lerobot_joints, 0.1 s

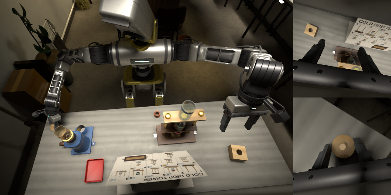R joints 129 125 -146 99 -136 49 -138, 273 -615 791, 36 -34 -87, -69 -73 0, 54. L joints 117 54 -81 89 -87 105 -143, 486 309 1224, 35 1 -94, 3 -100 0, 78. Torso joints 425. Base. Camera 642 6 1705, -52 1 -86, 5 100 -2
{"right_j1.pos": 128.9, "right_j2.pos": 125.4, "right_j3.pos": -145.5, "right_j4.pos": 99.4, "right_j5.pos": -136.4, "right_j6.pos": 49.1, "right_j7.pos": -137.7, "right_grip.pos": 49, "left_j1.pos": 116.9, "left_j2.pos": 54.3, "left_j3.pos": -80.5, "left_j4.pos": 89.3, "left_j5.pos": -86.8, "left_j6.pos": 105.3, "left_j7.pos": -142.7, "left_grip.pos": 71, "t1.pos": 424.5, "forward.pos": 0.0, "left.pos": 0.0, "turn_left.pos": 0.0}

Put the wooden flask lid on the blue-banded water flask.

{"right_j1.pos": 128.6, "right_j2.pos": 125.5, "right_j3.pos": -145.4, "right_j4.pos": 99.6, "right_j5.pos": -136.4, "right_j6.pos": 49.1, "right_j7.pos": -137.7, "right_grip.pos": 18, "left_j1.pos": 116.9, "left_j2.pos": 54.3, "left_j3.pos": -80.5, "left_j4.pos": 89.3, "left_j5.pos": -86.8, "left_j6.pos": 105.3, "left_j7.pos": -142.7, "left_grip.pos": 71, "t1.pos": 424.5, "forward.pos": -0.1, "left.pos": 0.0, "turn_left.pos": 0.0}
